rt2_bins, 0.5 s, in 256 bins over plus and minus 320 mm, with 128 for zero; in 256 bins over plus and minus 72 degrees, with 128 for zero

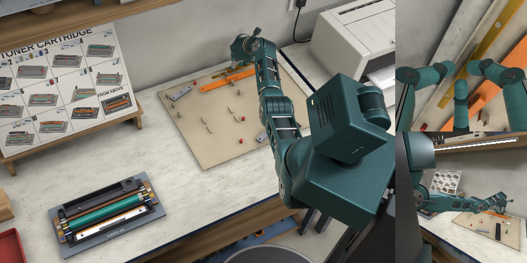R 539 -554 41, 29 -17 -94, -81 47 -34, 18, tips 0 -17 153, 15 9 153, -15 9 152. Base. Camera 36 581 1252, 30 -51 -80, -85 -53 3

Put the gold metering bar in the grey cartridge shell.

0 128 128 122 128 128 128 224 128 128 128 128 128 128 128 128 128 128 128 128
